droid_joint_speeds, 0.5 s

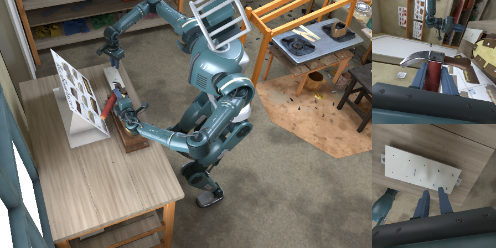R joints 99 77 -109 104 -90 80 -3, 409 -410 74, -1 0 -100, 50 -86 -1, 20. L joints 90 38 -104 94 19 32 154, 502 -35 244, 8 -100 -3, 2 3 -100, 30. Torso joints 353. Base. Camera 763 1140 1476, -30 -57 -77, -91 40 7

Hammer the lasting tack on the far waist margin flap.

[0.00, 0.00, 0.00, 0.00, 0.00, 0.00, 0.00, 0.82, 0.04, -0.09, 0.14, -0.12, 0.01, 0.21, -0.04, 1.00, 0.000, 0.000, 0.000, 0.000]
